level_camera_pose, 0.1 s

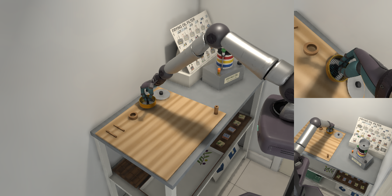R -65 845 1157, -4 100 3, -83 -5 55, 5, tips 15 36 124, 24 56 125, 6 56 125, -10 40 59, -21 40 53. Base. Camera 1769, -5 59 81, 100 8 0
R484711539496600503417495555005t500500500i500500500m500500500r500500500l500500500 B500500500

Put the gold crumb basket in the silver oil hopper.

R484708539496600503417495555000t502520492i498489496m499490496r500501498l500500499
